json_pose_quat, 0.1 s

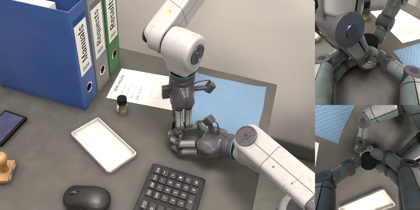R 606 -309 57, 0 1 -100, 21 98 1, 15, tips 0 -17 144, 12 13 146, -12 17 146. L 609 -307 23, 46 -82 -34, -87 -48 0, 22, tips 0 21 145, 12 -17 145, -12 -20 146. Camera 936 246 740, -31 -65 -69, -91 42 2
{"right": {"position": [0.606, -0.309, 0.057], "rotation": [0.002, -0.104, -0.995, -0.003], "gripper": 0.015, "thumb": [0.000, -0.017, 0.144], "index": [0.012, 0.013, 0.146], "middle": [-0.012, 0.017, 0.146]}, "left": {"position": [0.609, -0.307, 0.023], "rotation": [0.290, 0.706, -0.416, 0.494], "gripper": 0.022, "thumb": [0.000, 0.021, 0.145], "index": [0.012, -0.017, 0.145], "middle": [-0.012, -0.020, 0.146]}}

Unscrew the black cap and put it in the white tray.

{"right": {"position": [0.607, -0.310, 0.056], "rotation": [0.002, -0.015, -1.000, -0.003], "gripper": 0.000, "thumb": [0.000, 0.010, 0.131], "index": [0.012, -0.008, 0.136], "middle": [-0.012, -0.005, 0.137]}, "left": {"position": [0.607, -0.308, 0.023], "rotation": [0.293, 0.703, -0.420, 0.493], "gripper": 0.008, "thumb": [0.000, -0.009, 0.130], "index": [0.012, 0.003, 0.137], "middle": [-0.012, 0.004, 0.137]}}
